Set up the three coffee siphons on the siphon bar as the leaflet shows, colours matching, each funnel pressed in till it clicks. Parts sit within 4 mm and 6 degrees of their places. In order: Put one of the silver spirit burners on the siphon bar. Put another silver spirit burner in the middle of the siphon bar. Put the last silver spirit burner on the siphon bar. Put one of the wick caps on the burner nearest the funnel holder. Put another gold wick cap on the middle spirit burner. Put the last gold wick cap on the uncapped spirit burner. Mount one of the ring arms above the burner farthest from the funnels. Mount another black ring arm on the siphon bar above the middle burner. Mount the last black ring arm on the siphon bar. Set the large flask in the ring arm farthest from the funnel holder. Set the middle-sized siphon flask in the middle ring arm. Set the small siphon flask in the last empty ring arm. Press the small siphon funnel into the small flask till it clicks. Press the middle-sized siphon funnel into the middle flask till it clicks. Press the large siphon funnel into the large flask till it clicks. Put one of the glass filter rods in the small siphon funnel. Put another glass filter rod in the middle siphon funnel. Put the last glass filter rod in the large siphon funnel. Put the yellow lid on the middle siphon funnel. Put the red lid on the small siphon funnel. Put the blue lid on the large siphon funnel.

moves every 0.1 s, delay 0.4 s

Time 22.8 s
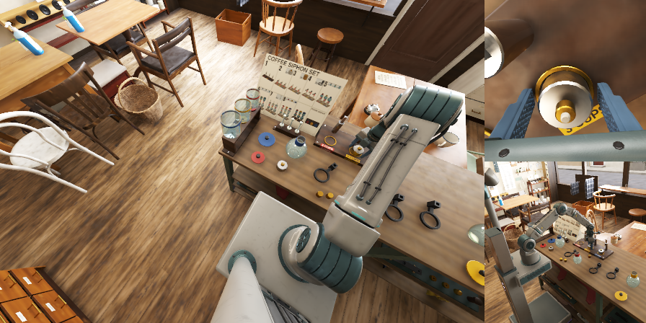C563 R650684357500600500549500413066e599568314

R498477498
R494471495
R484472487500499500500
R472479477500497500500
R461488470499495500508
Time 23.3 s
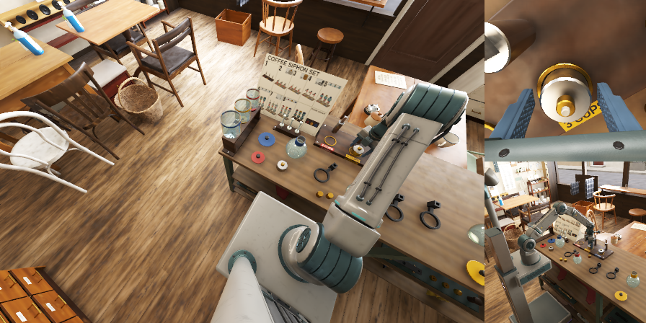C563 R650680357500600500549500413066e598566314

R455494470499493500500
R452498472500492500500
R451499474500491501500
R450499476499491501500
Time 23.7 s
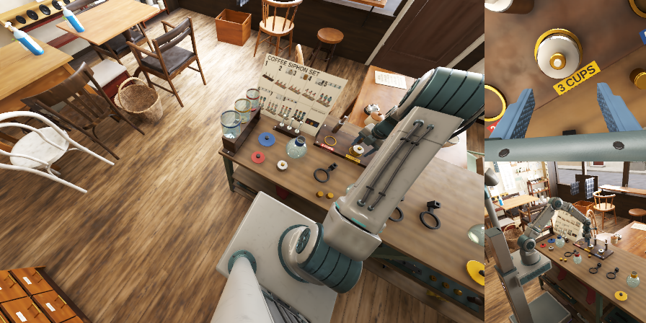C563 R639670349500600500552500415066e590551307

R449499480499490500500
R447499484500490500500
R446499487500490500500
R445499491500490501500
